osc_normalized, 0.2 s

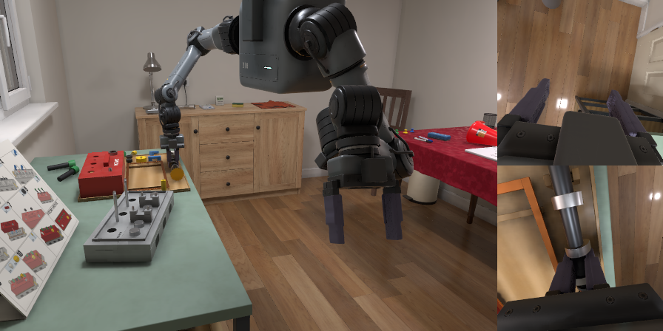R 211 -489 35, 0 0 -100, -98 20 0, 19. L 220 595 227, 16 41 -90, 98 -19 9, 94. Base. Camera 634 980 511, -45 -84 -31, -88 47 1

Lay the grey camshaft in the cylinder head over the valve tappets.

[0.000, 0.001, 0.039, 0.000, 0.000, 0.000, 1.00, 0.000, 0.000, 0.000, 0.000, 0.000, 0.000, -1.00, 0.000, 0.000, 0.000]
